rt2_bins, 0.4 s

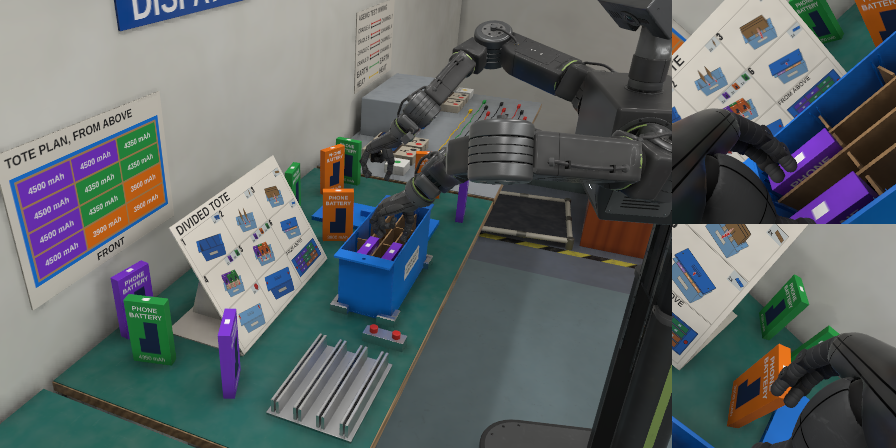R 563 -199 223, 0 0 -100, 97 -25 0, 36, tips 12 15 105, 20 63 105, 5 63 105, -8 34 56, -17 33 50. L 506 53 195, 1 -3 -100, -97 25 -2, 36, tips 12 -15 105, 20 -63 105, 6 -64 106, -8 -34 52, -18 -32 47. Base. Camera 462 1233 839, 12 -87 -47, -99 -15 2

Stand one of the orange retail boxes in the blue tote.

0 128 128 128 128 128 128 140 128 128 128 128 128 128 128 128 128 128 128 128 128 128 128 128 128 130 128 128 128 141 128 128 128 128 128 128 128 128 128 128 128 129 128 128 129 128 128 128
